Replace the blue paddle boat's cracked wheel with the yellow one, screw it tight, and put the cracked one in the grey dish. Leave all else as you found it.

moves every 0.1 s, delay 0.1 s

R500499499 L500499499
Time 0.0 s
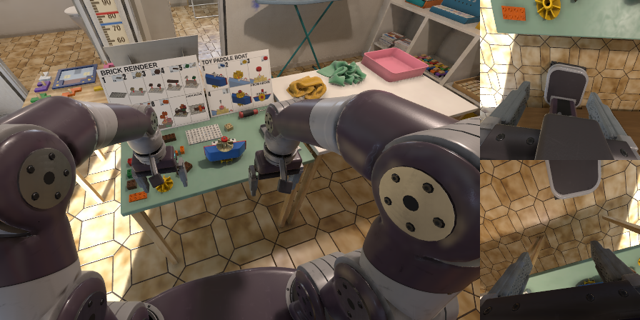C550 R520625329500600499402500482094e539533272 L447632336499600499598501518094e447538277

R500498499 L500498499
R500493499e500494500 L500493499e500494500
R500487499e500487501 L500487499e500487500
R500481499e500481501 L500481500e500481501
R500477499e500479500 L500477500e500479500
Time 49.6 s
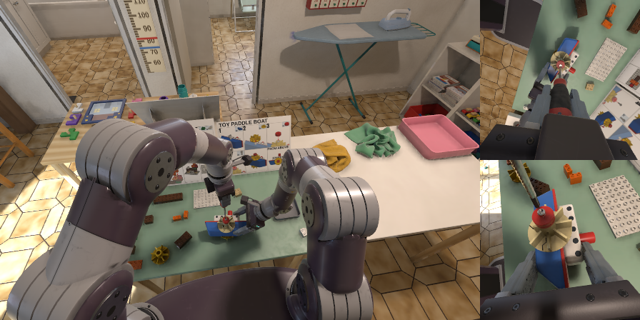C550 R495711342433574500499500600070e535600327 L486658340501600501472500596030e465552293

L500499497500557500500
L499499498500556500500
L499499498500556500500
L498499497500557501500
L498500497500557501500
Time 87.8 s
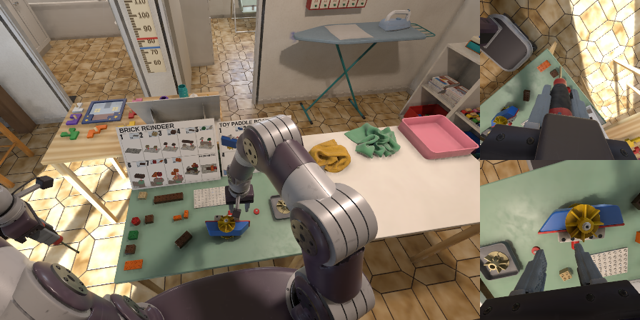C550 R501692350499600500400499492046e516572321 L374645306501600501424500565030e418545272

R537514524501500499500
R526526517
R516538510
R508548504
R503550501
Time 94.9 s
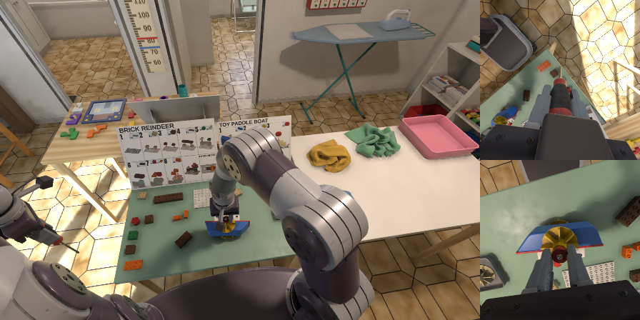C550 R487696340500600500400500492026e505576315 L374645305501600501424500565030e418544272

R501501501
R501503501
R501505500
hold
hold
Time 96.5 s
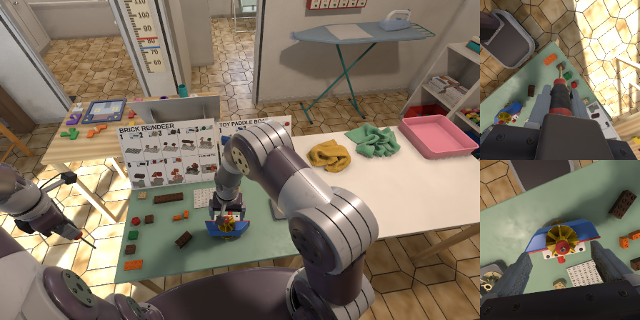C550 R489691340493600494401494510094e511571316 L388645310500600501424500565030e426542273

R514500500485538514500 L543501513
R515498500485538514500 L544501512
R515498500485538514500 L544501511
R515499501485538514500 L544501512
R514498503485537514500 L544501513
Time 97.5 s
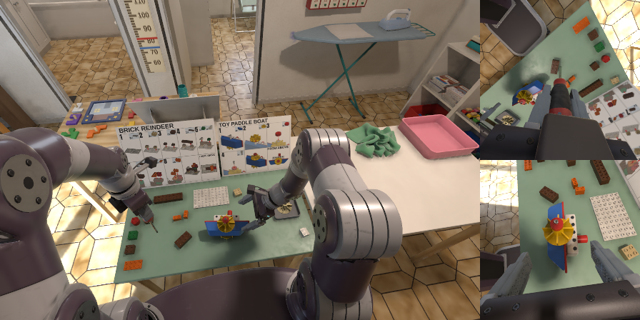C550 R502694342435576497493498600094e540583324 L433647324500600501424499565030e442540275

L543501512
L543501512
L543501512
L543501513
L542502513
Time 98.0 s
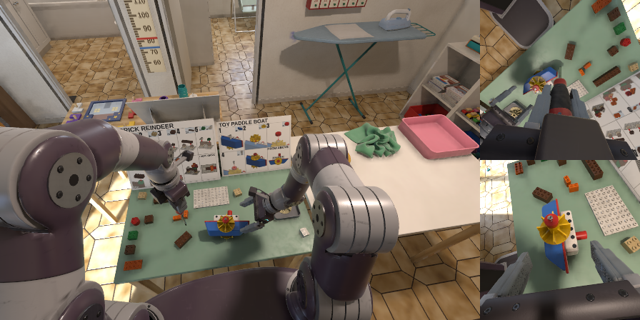C550 R502697342433575500500500600094e541586325 L455649331500600501424499565030e450542281

L541504512
L539507511
L537509510500500498500
L535510510
L534511510
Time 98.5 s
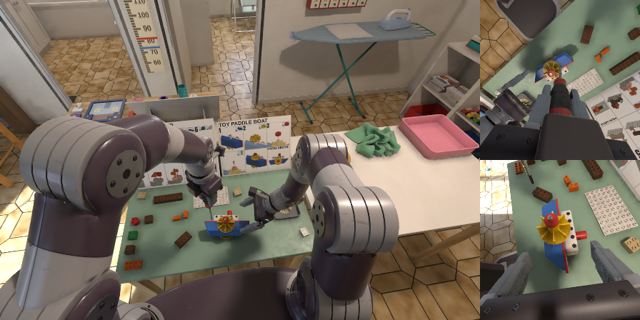C550 R502697342433575500499500600094e540586324 L478653338500600501424500565030e461548290

L527509508
L513504503
L503500500
hold
hold
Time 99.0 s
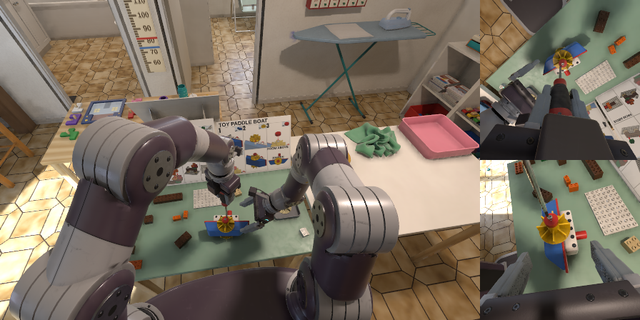C550 R502697341433575500499500600094e540586324 L487656340501600501424500565030e465551292

hold
hold
R498499499
hold
hold
hold
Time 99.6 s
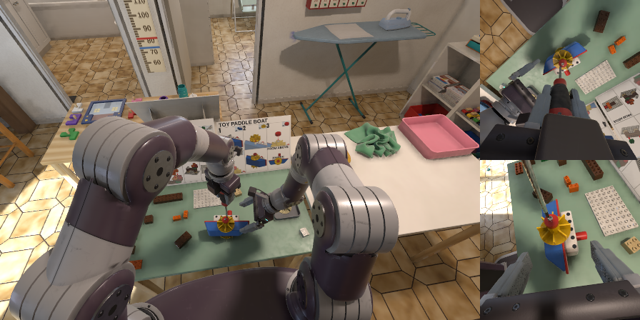C550 R501697342433575500499500600094e540586324 L487656340501600501424500565030e465551293

R491518499 L496503499
R483535499500501500500 L493505500500501500500
R482535499 L494504501
R486523499
R493511498 L500499498
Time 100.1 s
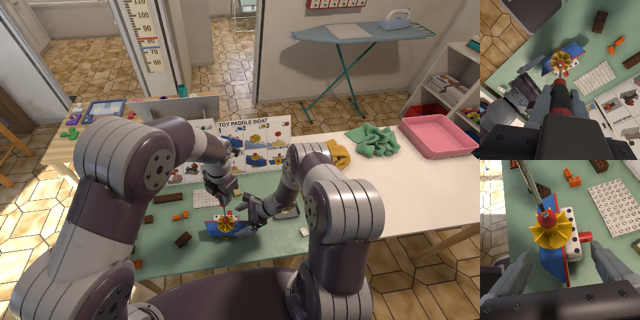C550 R496707342433574499500501600094e536596327 L485657341501600501425500566030e465552294

hold
hold
R500499499501500500460
R499499500500500500460
R499499500500500500460
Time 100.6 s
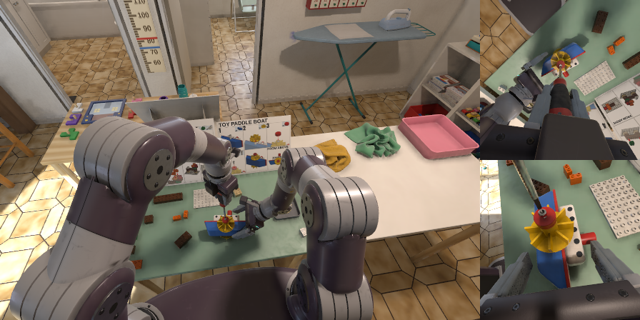C550 R494710341433575500500500600083e535599327 L485657341501600501425500566030e465552294

R499500499500500500490
R500500499500500500490
R500499499500500500490
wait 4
L499502498
L499505498
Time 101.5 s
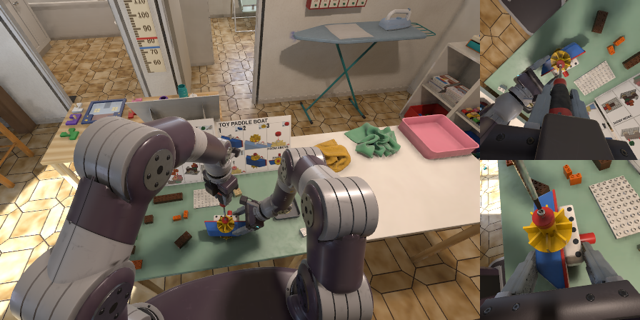C550 R494710341433574500500500600070e535599327 L485657341501600501425500566030e465552294

L499507498
L500506499500503501500
L500504498500522501500
L500504497501544500500
L499504497501555500500
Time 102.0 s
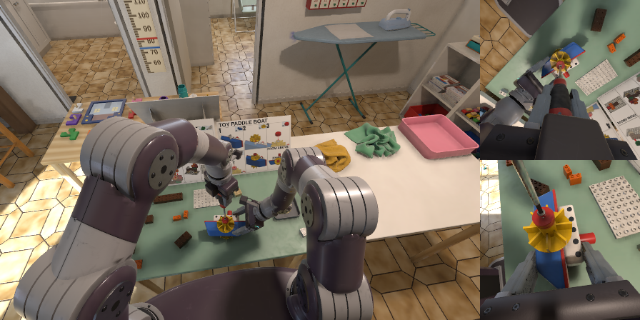C550 R494711342433574500500500600070e534599328 L485659341501600501433500574030e465553295

L499504497500557500500
L499504497500557500500
L499503497501557501500
L499503497501556501500
L499503497500557501500
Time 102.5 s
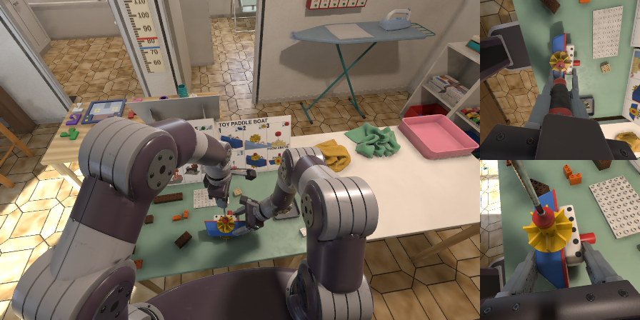C550 R494710342433574500500500600070e535599327 L485660340502600500529500596030e465553295

L498503497500557500500
L498503497500557500500
L498503497500557500500
L498503498501557501500
L498503498500556501500
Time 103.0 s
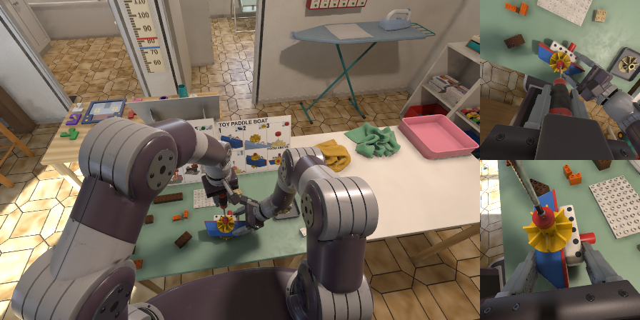C550 R494710342433574500500500600070e535599327 L485660339501600499597499523030e465553295

L497503499500557501500
L497503499500557500500
L497503499501557500500
L498503499501557501500
L499503500501557501500
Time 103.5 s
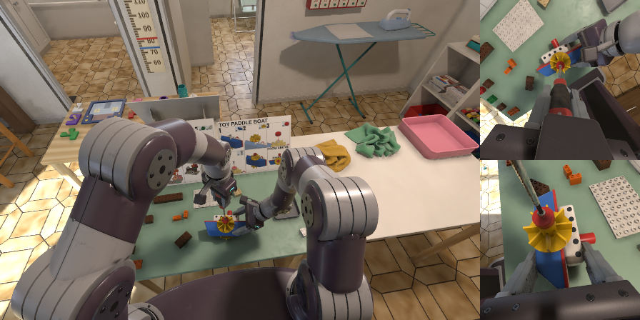C550 R494710342433574500500500600070e535599327 L484660339500600499570499428030e465553295

L499503500500557501500
L499503500501557501500
L499503500501557501500
L499503500501557501500
L500503500501557501500
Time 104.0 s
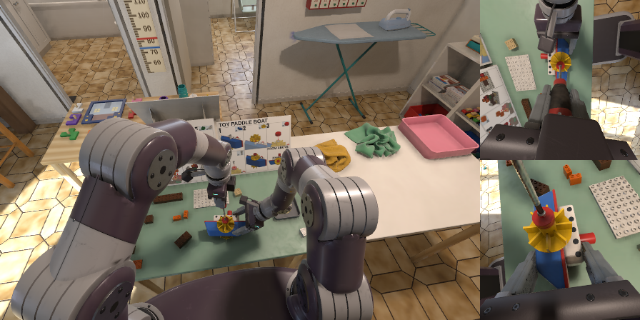C550 R494710342433574500500500600070e535599328 L484660340499600500474500403030e465553295

L500503500501557501500
L500503500501557501500
L500503499501553500500
L500503499501534500500
hold
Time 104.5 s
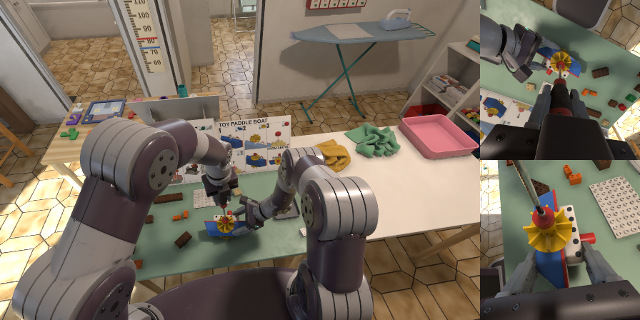C550 R494710342433574500500500600070e535599328 L484660341500600501404500472030e465553295

hold
L499503499500501500500
hold
hold
L500497498500496500500
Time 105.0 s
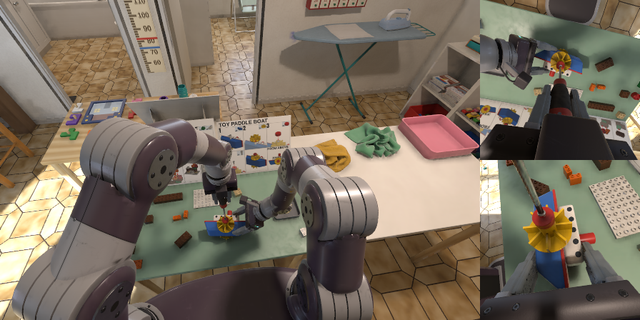C550 R494710342433574500500500600070e535599327 L484660341500600501401500483030e465553295

L500491498500490500500
L499490498500472500500
L498494498499454500500
L498498498499445500500
L499499498499443500500
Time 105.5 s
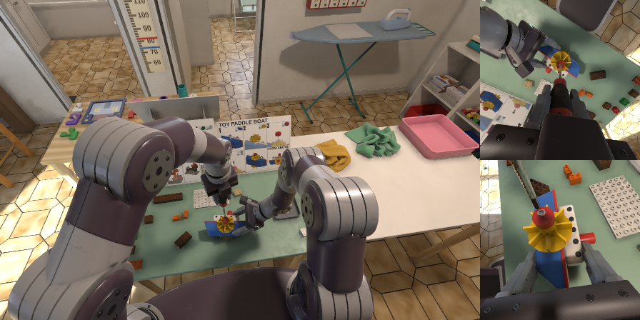C550 R494710341433575500500500600070e535599327 L484657340499600500421500438030e465552293

L499499497500443500500
L499499497500444500500
L500500497499444500500
L500500497499443500500
L500499498500443500500
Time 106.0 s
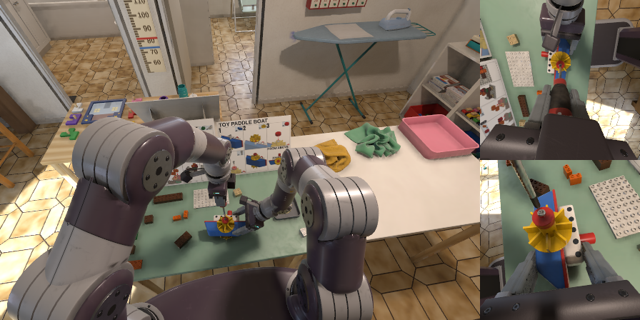C550 R494710341433575500500500600070e535599327 L484657340499600499514499401030e465552293

L500499498500443500500
L501499497500443499500
L501499497500443499500
L501499498499443499500
L501500499499443500500
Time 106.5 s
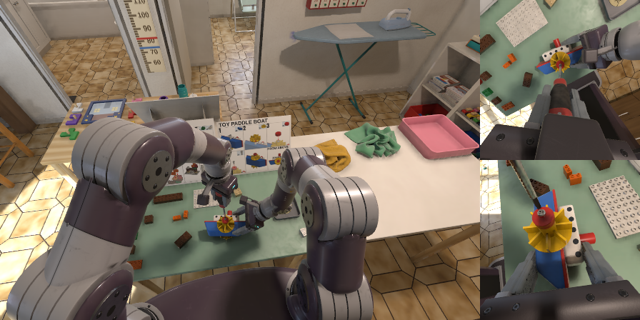C550 R494710341433575500500500600070e535599327 L484657339500600499588500453030e465551293

L501500499500444500500
L501499499500443500500
L501499499500443499500
L501499500500443499500
L501499500500443500500
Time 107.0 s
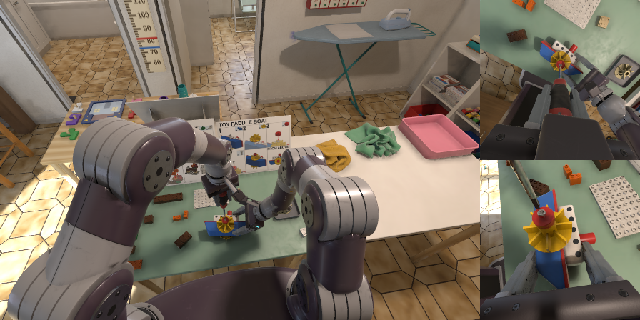C550 R494710341433574500500500600070e535599327 L485657339501600499585500553030e465552293

L501499501500443500500
L500499501500443500500
L499499500500443499500
L499499500500442499500
L499499500500447500500
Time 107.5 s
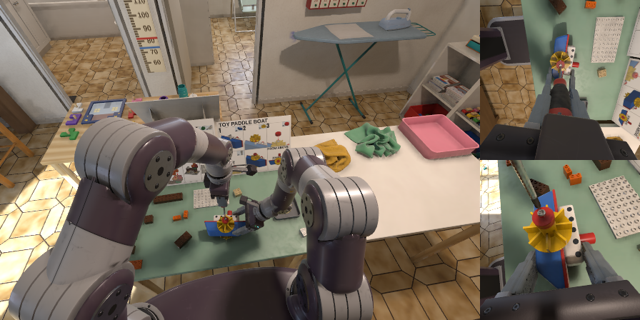C550 R494710341433574500500500600070e535599327 L485658340501600500496500600030e465552293

L499499500500466500500
hold
L500499499500498500500
hold
hold
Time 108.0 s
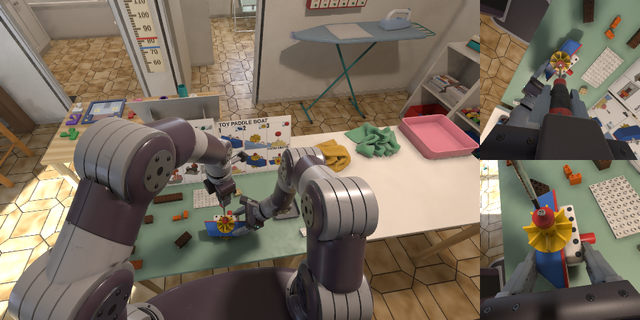C550 R494710341433574500500500600070e535599327 L485658340501600501447500585030e465552293

L499502499
L499505499
L500506499
L500505498500503500500
L500503497500523500500
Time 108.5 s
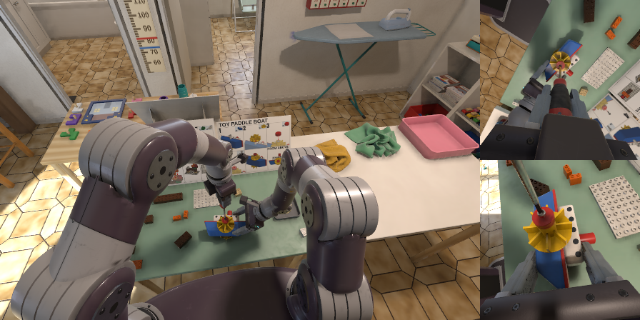C550 R494710341433574500500500600070e535599327 L485659340501600501447500585030e466553294

L499503497500545500500
L499503497500556500500
L499503497500558500500
L499503497501558501500
L499503497501559501500
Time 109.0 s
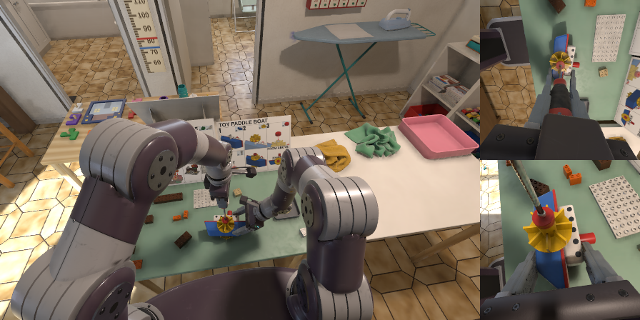C550 R494710342433574500500500600070e535599327 L485660340501600500519500598030e465553295

L498503497500558500500
L498502498500558500500
L498503498500558500500
L498503498501558501500
L498503498501558500500
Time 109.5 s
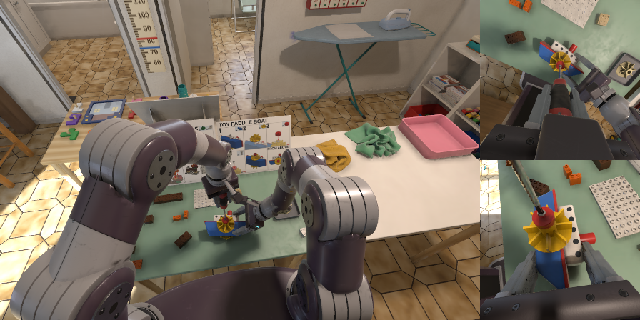C550 R495710342433574500500500600070e535599327 L485660339501600499595500531030e465553295

L498502499501558500500
L498502499500559500500
L498503499501559501500
L499502499501559500500
L499502500501558500500
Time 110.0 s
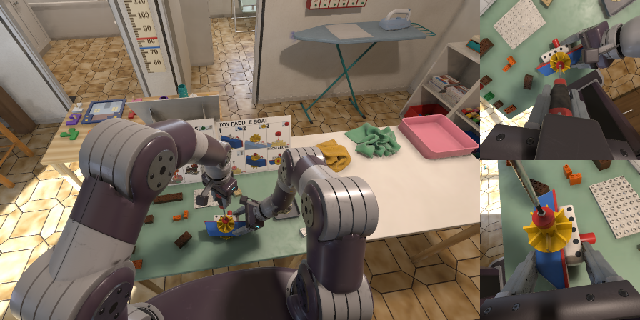C550 R494710342433574500500500600070e535599327 L484660339500600499573500432030e465553294

L499502501500558500500
L499502500500558500500
L500503500501558500500
L500502500501558500500
L500502500501559500500
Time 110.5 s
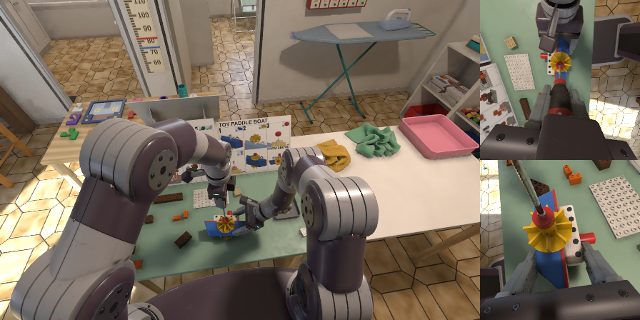C550 R494710342433574500500500600070e535599327 L484660340499600500477499403030e465553295

L501503500501559500500
L501502499501558500500
L501502499501554500500
L500502499500535500500
L500502499500514500500
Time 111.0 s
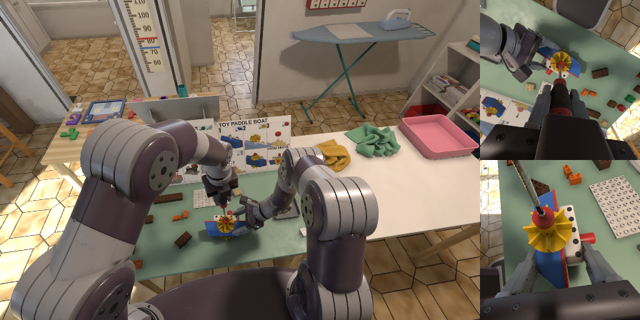C550 R494710342433574500500500600070e535599327 L484660341499600501403500477030e465553295

hold
hold
L499496498500497500500
L499491498500490500500
L498491498500472500500
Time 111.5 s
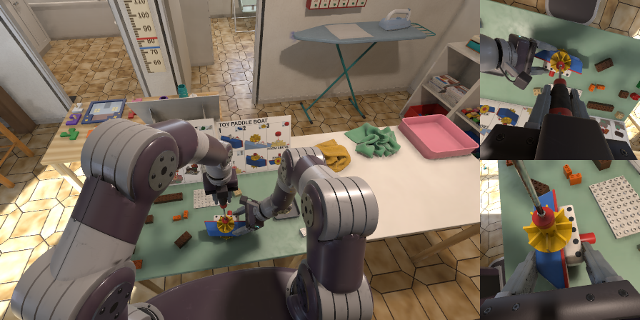C550 R494710341433574500500500600070e535599327 L484659341499600501402500481030e465553294

L498495498500454499500
L499498498499445499500
L499499498499443500500
L499500498499444500500
L499499497500444500500
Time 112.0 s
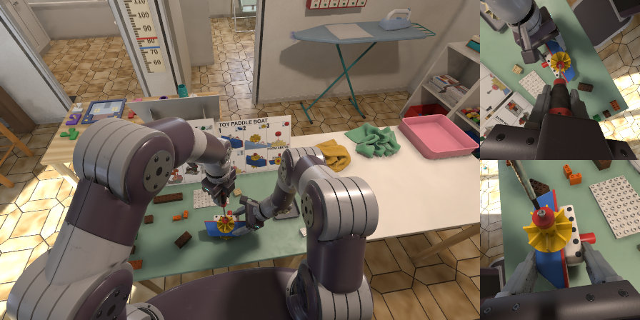C550 R494710341433575500500500600070e535599327 L484657340499600500445500417030e465552293

L499499497500443500500
L500499497499443500500
L500500497499443500500
L501499498500443500500
L501499498500443499500
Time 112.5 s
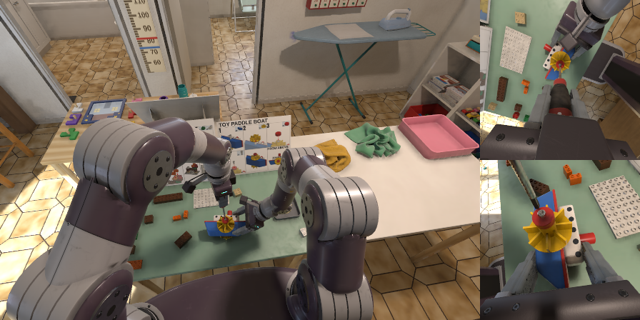C550 R494710341433575500500500600070e535599327 L484657339499600499544500410030e465552293

L501499498500443499500
L501500498499443499500
L501500498499443500500
L501499499500443500500
L501499499500443500500
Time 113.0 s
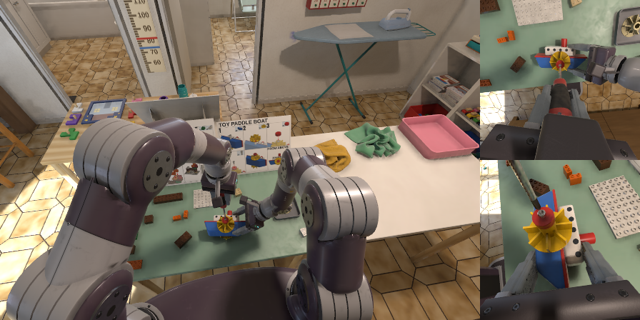C550 R494710341433574500500500600070e535599327 L485658339500600499600500504030e465552293

L501499499500443499500
L501499500500443499500
L500499500500443500500
L500499500500443500500
L500499500500444500500
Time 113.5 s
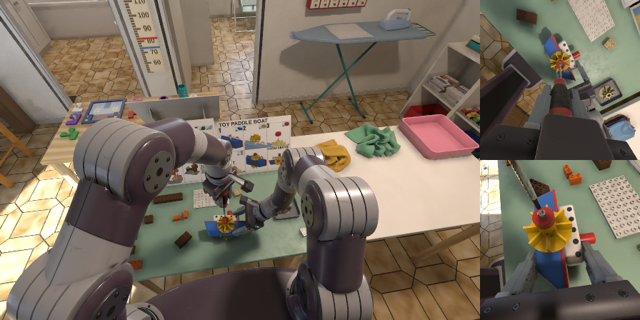C550 R494710341433575500500500600070e535599327 L485658339501600500555500584030e465552293

L500499501500443500500
L500499501500442500500
L499500500500447499500
L499502500500467499500
L499505499500488500500
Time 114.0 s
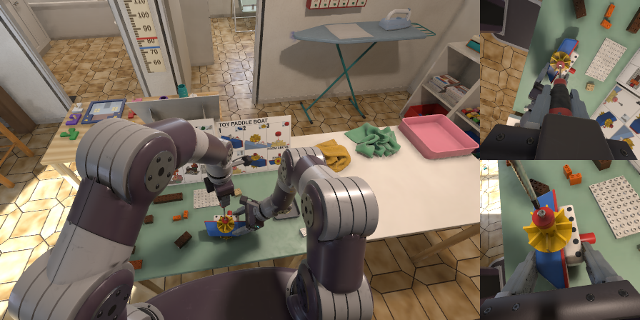C550 R494710341433574500500500600070e535599327 L485658340501600500457500590030e465552293

L500506499
L500505499501504500500
L499504498500523500500
L499504497500545500500
L499504497500556501500
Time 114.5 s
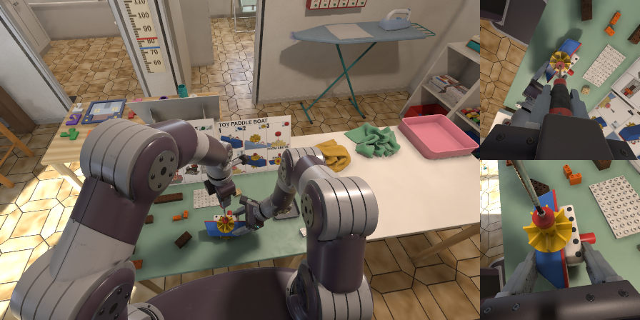C550 R494711342433574500500500600070e534599328 L485660341501600501459500591030e465553295

L499503497501558501500
L499503497501559501500
L498503497501559501500
L498503498501559501500
L498503498500558501500
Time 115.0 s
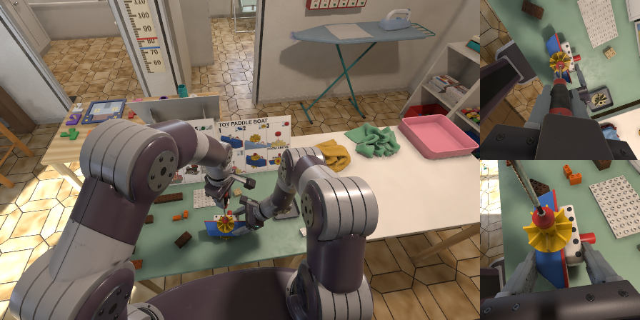C550 R494710342433574500500500600070e535599328 L485660340501600500558499581030e465553295

L498503498501558501500
L497503498501558500500
L497503499501559500500
L498503499501559501500
L498503499501559501500
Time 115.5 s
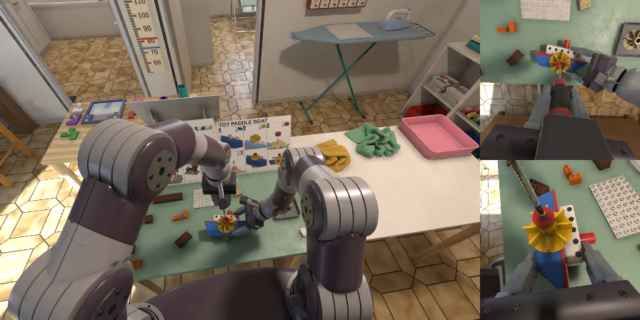C550 R494710342433574500500500600070e535599328 L484660339501600499599499489030e465553295

L498503500501559501500
L498503500501558501500
L499503500501558501500
L499503500501559501500
L499503501501559500500
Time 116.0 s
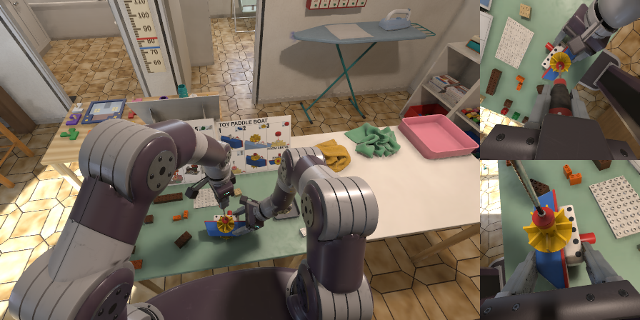C550 R494710342433574500500500600070e535599328 L484660340499600499529500404030e465553295

L499503501501559500500
L500503500501558500500
L501503500501558501500
L501503500501559500500
L501503500501559500500
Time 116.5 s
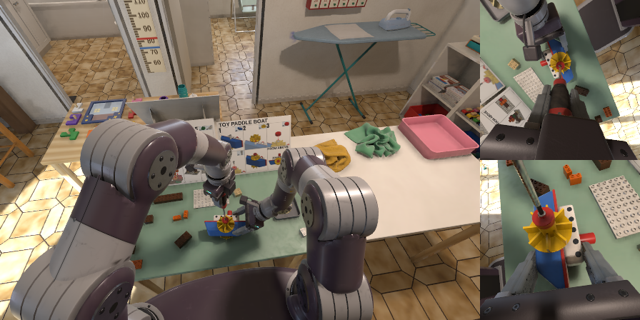C550 R494710342433574500500500600070e535599328 L484660341499600500438499421030e465554295

L500503499501555500500
L500503499501535500500
hold
L500503498500503500500
hold
